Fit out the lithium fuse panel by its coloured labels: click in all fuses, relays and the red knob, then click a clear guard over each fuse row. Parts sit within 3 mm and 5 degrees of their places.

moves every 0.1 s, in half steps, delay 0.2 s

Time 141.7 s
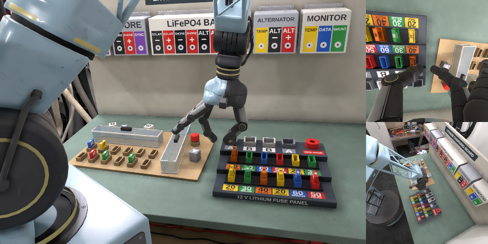C524 R518600452489599503403488523016t500479676i530624657m500518678r470621660e513445375

R388498517500502497500
R387498520500502497500i500501500
R386500518499502498500
R387500520499504498500
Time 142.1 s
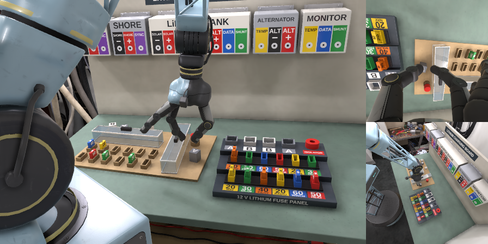C524 R495600456491600502404491525016t500479676i530624657m500518678r470624657e501441382

R386502518
R386508518500502500500
R390518518499502498500
R405530517
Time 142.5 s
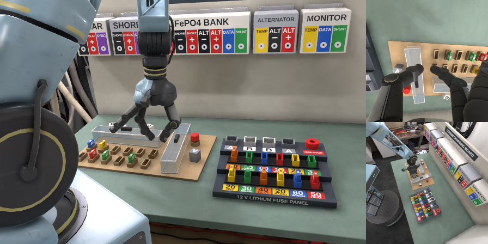C524 R472600460493600502404492527016t500479676i530625657m500518678r470625657e488439389

R426542511
R456544505500502500500
R480536503
R491522502
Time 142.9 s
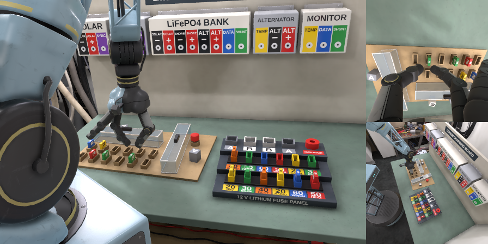C524 R454607463494600501404494528016t500479676i530625657m500518678r470625657e478441399

hold
R502502499
hold
hold
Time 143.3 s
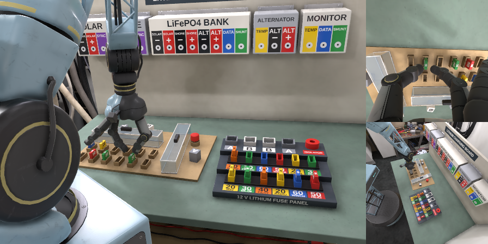C524 R452611463494600502404494529016t500479676i530625657m500518678r470625657e476444404

R502510499
R502520499
R500524500
R500520500
R500516500
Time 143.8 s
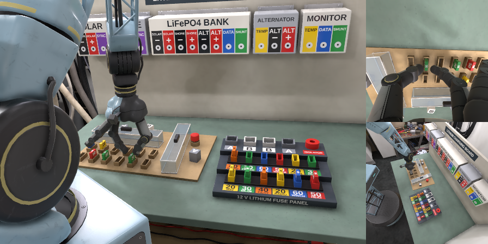C524 R453613463494600502404494529016t500479676i530625657m500518678r470625657e476445406

R502512499
R500506500
hold
R500500500t500501500m500499500
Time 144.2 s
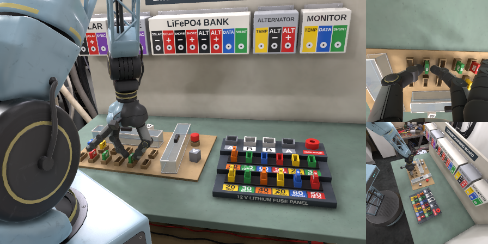C524 R453617463494600502404493529016t500479676i530625657m500518678r470625657e476447408

Rt500504500m500496500
hold
Rt500504500m500496500
Rt500504500m500496500
Rt500504500m500496500
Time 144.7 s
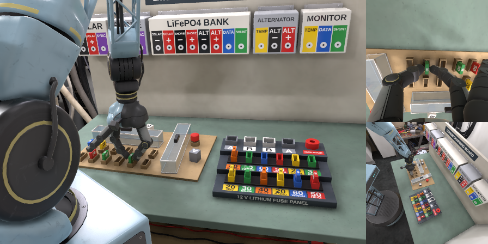C524 R453617463494600502404494529010t500482676i530625657m500515678r470625657e476447409

Rt500499500m500499500
Rt500513494i500498502m500479490r500497503
Rt500526486i500495505m500460475r500493506
Rt500536478i500491508m500450462r500493506
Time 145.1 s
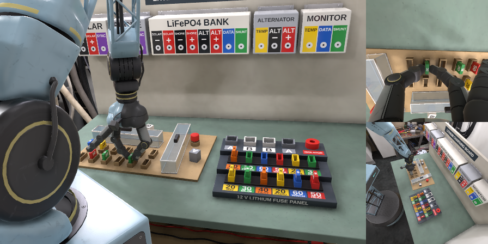C524 R453617463494600502404494529006t500484676i530625657m500514678r470625657e476447408

Rt500534479i500491507m500451463r500492506
Rt500534479i500492506r500492506
Rt500533480i500492506r500492506
Ri500492505r500492505
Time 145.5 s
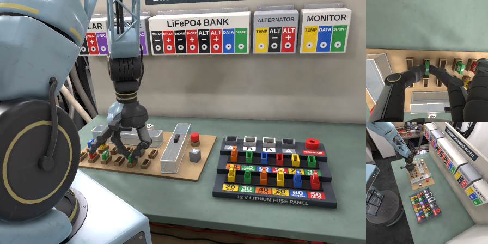C524 R453617463494600502404494529002t500487674i530617664m500511677r470618663e476447409

R500498500i500492505m500450463r500492505
R500488500r500492505
R500476500i500494504r500492505
R503456498i500494503
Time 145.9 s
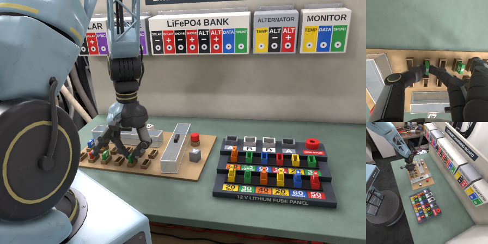C524 R453617463494600502404494529001t500487674i530607670m500511677r470608670e476447408

R510442497
R534430495
R560430490i500497501
R586444485i500496502
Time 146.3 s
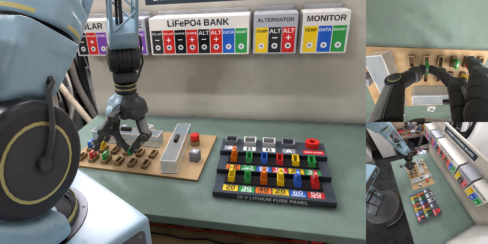C524 R454607463494600502404494529001t500487674i530600674m500511677r470600675e477441399

R601460481500498503500
R610476482
R616486480500498503500
R613494480500498503500e553504465
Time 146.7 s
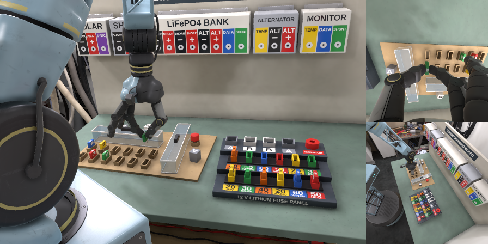C524 R472596460493600502404493528001t500487674i530596676m500511677r470600675e487437387

R613498480502498503500e553508467
R613500480501498502500e553512467
R614502479501498502500e556516468
R616500480501498502500
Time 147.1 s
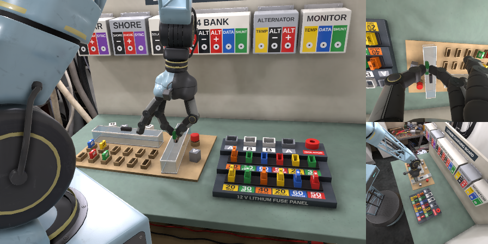C524 R494595456491600503404490526001t500487674i530596676m500511677r470600675e498438379

R614500482501498502500
R613500480501498502500
R611502481501496502500
R597506482
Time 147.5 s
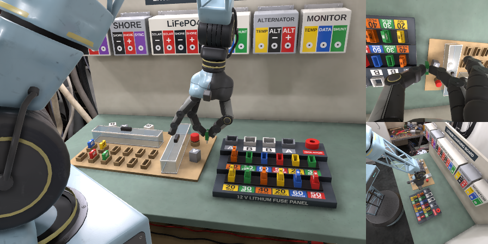C524 R518595452489599503404489525001t500487674i530596676m500511677r470600675e510442372

R576510488
R547516492500500500500
R525518496
R509514496
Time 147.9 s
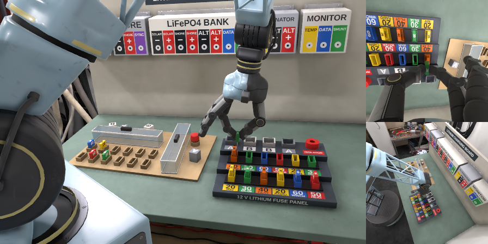C524 R535596448488599503404487523001t500487674i530596676m500511677r470600675e517446369

hold
hold
R510506500499500498500
R519512498
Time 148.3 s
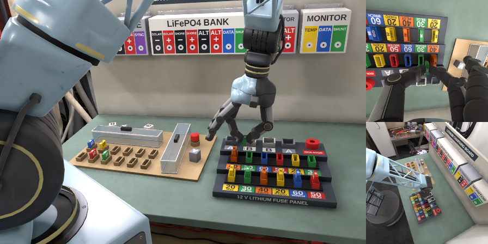C524 R538599448487599503404487523001t500487674i530596676m500511677r470600675e520448369

R518518497
R510518497
R504520499
R501520502
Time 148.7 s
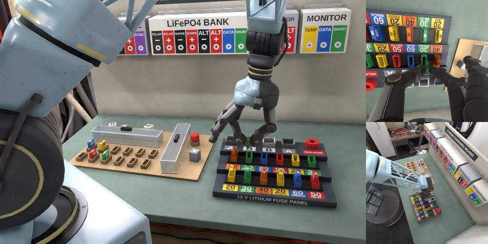C524 R541601447488599503403488523001t500487674i530596676m500511677r470600675e521450370

R500520500
R497520500
R497522500
R498524501
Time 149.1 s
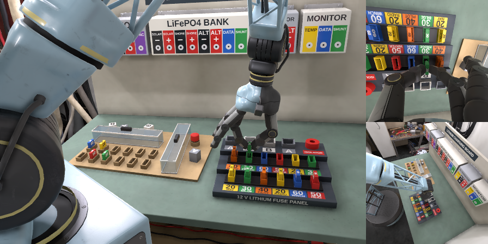C524 R541605447488599503403488523001t500487674i530596676m500511677r470600675e524452372

R500530500
R500532500
R498528501
R498526501
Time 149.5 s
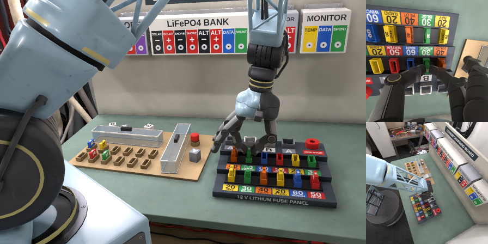C524 R541609447488599503403488523001t500488673i530596676m500512676r470600675e525454373

R498514501
R498502501
R498498501
R498496501
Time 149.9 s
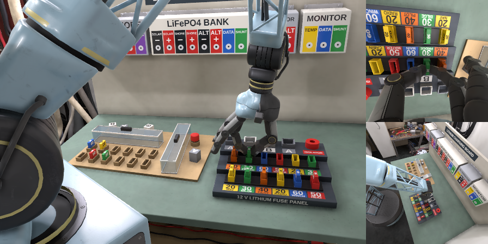C524 R541609447488599503403488523001t500488673i530596676m500512676r470600675e525454373

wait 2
Rt500518492i500499500m500472486
Rt500501500i500501500m500499500
Rt500499500i500501500m500500501
Rm500500499
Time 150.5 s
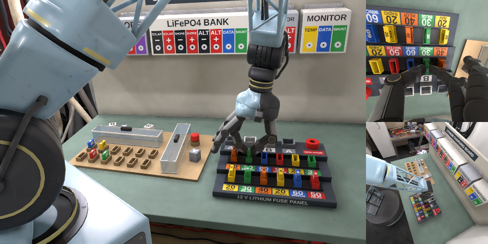C524 R541608447488599503403488523002t500487674i530595676m500512677r470600675e524454373

Rt500500499i500499500m500500499
Rt500500499m500500499
Rt500499499m500501499
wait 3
R500492500
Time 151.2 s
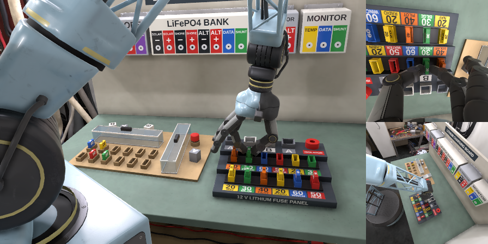C524 R541608447488599503403488523008t500483674i530595676m500515676r470600675e524453373

R500480500
R490468503
R472462509i500504498r500503498
R446466518t500498501i500516491m500502501r500513492
R420476527499500498500t500497502i500517490r500519487
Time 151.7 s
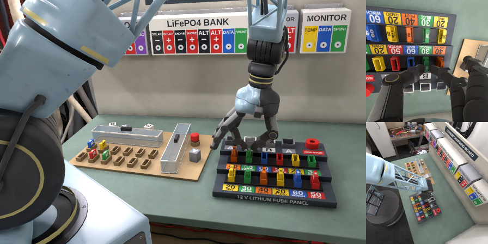C524 R541605447488599503403488523008t500483674i530595676m500515676r470600675e523451371

R401490532i500516490m500503502r500519487
R394496535499502498500t500497501i500515489m500502501
R392500536t500498501i500512491r500508494
R392500536i500509493m500501500r500504496
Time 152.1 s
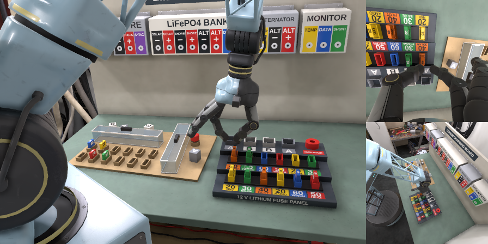C524 R523599453489599502403489523013t500481675i530613666m500517678r470618662e512445377

R392500536500502500500
R394500535i500502498r500503497
R394500535i500501499r500503497
R395500537499500498500r500503497
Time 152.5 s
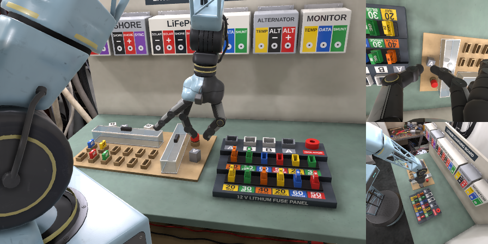C524 R504600460490599502404490525016t500479676i530624658m500518678r470621660e504444383

R395498537r500503497
R392498536502502499500r500503497
R394500535502502499500r500503497
R395500534
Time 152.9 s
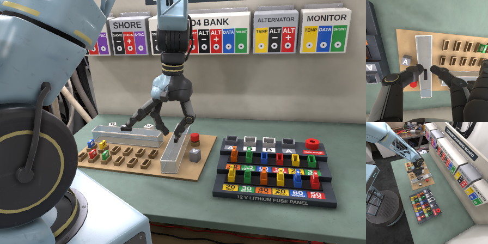C524 R483600467491600501404491525016t500479676i530625657m500518678r470619662e494443392

R395500537r500506494
R394500535500500500500
R394500535499502498500
R392500536
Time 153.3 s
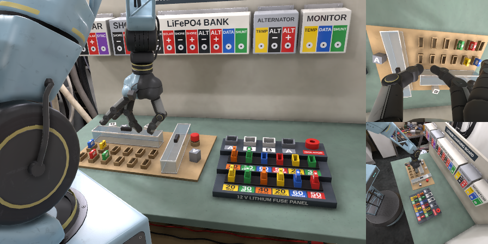C524 R458600476492600502404492526016t500479676i530625657m500518678r470618663e480444402

R394500535
R394502535502502499500
R394510535
R394520535
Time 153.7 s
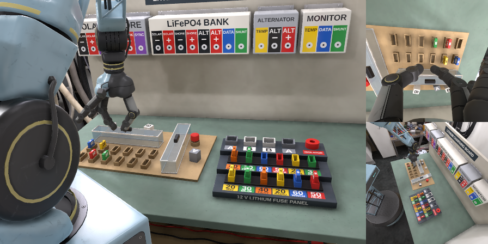C524 R439600482493600501404493527016t500479676i530625657m500518678r470619662e471446408

R410532530500500500500
R434540522
R460542513
R482536506
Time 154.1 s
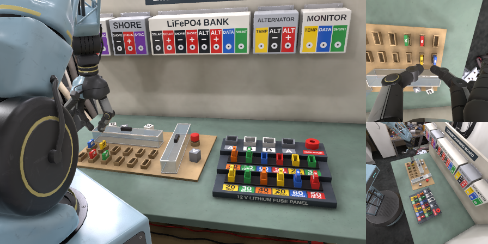C524 R419603489494600501404494528016t500479676i530625657m500518678r470619662e459451417

R494522502
R500510500
hold
hold
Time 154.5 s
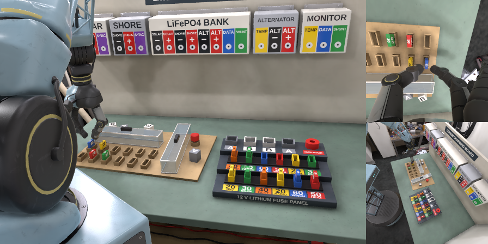C524 R413611491494600501404494528016t500479676i530625657m500518678r470619662e455456423

hold
hold
R499510498500502500500
R499518498
R499524498
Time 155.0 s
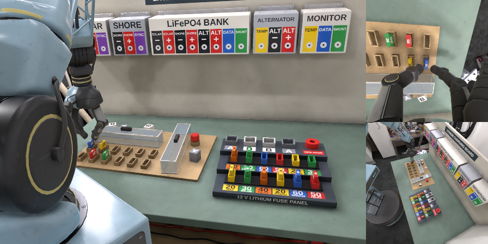C524 R413611491494600502404493528016t500479676i530625657m500518678r470619662e455456423

R500520500
R500516500
R500512500
hold
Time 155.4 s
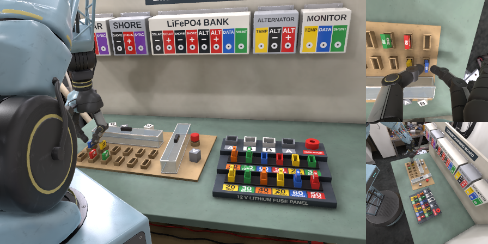C524 R413615491494600502405493529016t500479676i530625657m500518678r470619662e454459425

hold
Rt500502500m500498500
Rt500505500m500495500
Rt500505500
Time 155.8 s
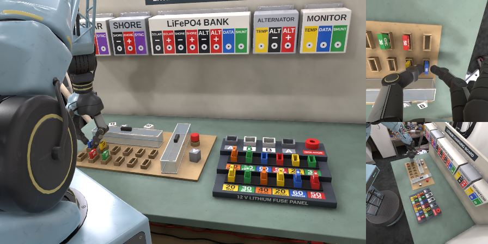C524 R413616491494600502405493529016t500479676i530625657m500518678r470619662e454459426

Rt500505500m500495500
Rt500505500m500495500
Rt500501500m500499500
Rt500513494i500496503m500479490r500504497
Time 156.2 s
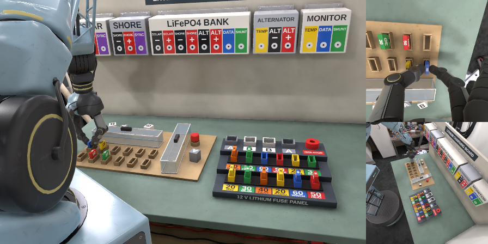C524 R413616491494600502405493529007t500484676i530625657m500514678r470619662e454459426

Rt500526485i500493506m500460474r500501500
Rt500536477i500493506m500448461r500496503
Ri500492506m500450462r500492507
Rt500534479i500492506m500449462r500491506
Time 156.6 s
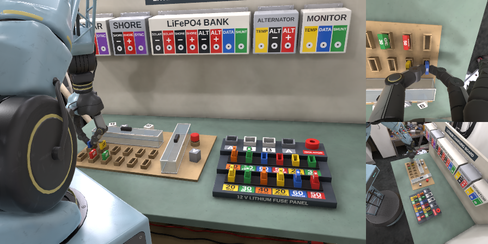C524 R413616491494600502405493529002t500486675i530620661m500512677r470620661e454459426

Ri500492506r500494504
Rt500533480i500492505r500494504
R502490499i500492505r500492505
R502476499i500492505
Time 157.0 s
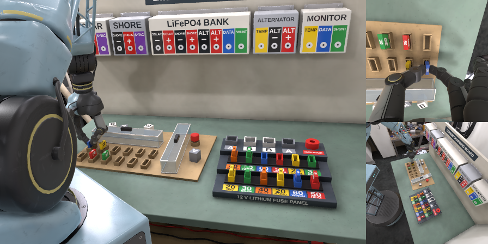C524 R413616491494600502405493529001t500487674i530611667m500512677r470610669e454459426

R502456499i500492505
R508442497i500492504r500497502
R530430490
R558430481
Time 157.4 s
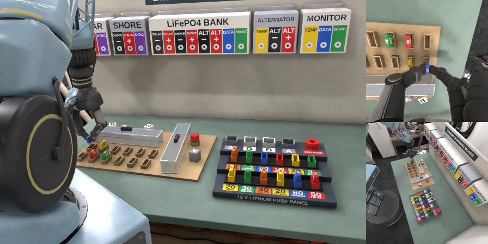C524 R413609491494600502404493529001t500487674i530601674m500512677r470602673e455455421

R582442473i500496501
R596460468498498501500r500501499
R603474467e553470450
R607484466
